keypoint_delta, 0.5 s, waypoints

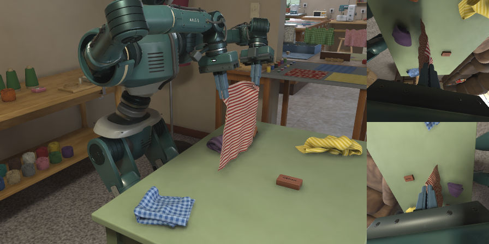R 116 295 1010, 19 98 -10, -81 21 54, 2. L 248 310 1209, -11 86 -49, 80 -22 -56, 2. Base. Camera 1362, -1 35 94, 100 2 0

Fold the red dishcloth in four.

R508521492498502505505500500 L511525498499495492492497497 B500500500
